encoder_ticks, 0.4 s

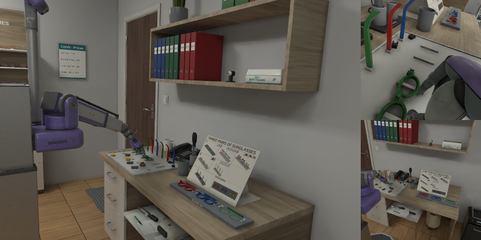R joints -33 69 171 -45 -79 146, 658 218 51, 42 -1 -91, -3 -100 0, 14, tips 15 24 122, 15 71 123, 6 36 87, -9 32 79, -18 32 71. Torso joints 706. Base. Camera -260 -1534 618, 57 81 -15, 82 -57 4
1674,2838,171,1540,1153,3707,14,15,24,122,15,71,123,6,36,87,-9,32,79,-18,32,71,706,0,0,2048

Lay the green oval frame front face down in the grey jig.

1683,2835,179,1538,1161,3703,14,15,24,122,15,71,123,6,36,87,-9,31,78,-18,32,71,706,0,0,2048
